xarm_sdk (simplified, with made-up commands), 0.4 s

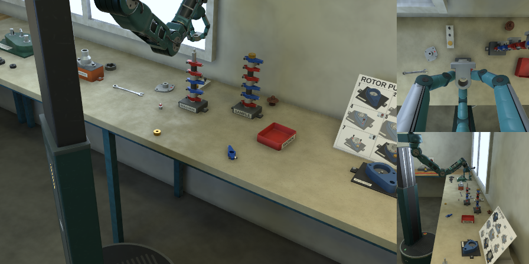R 515 385 330, 18 10 -98, 1 -100 -10, 30, tips 0 -23 152, 21 12 152, -19 11 152. Base. Camera -299 -1302 1037, 38 76 -53, 90 -43 2
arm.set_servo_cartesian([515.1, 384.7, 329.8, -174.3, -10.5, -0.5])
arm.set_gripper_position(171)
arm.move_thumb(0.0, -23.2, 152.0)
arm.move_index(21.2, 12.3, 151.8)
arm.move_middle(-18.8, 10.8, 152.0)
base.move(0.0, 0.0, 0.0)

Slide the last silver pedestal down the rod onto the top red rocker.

arm.set_servo_cartesian([511.2, 381.0, 321.5, -174.1, -10.1, -0.5])
arm.set_gripper_position(86)
arm.move_thumb(1.0, -11.2, 147.1)
arm.move_index(9.3, -1.7, 144.9)
arm.move_middle(-11.8, 8.8, 149.0)
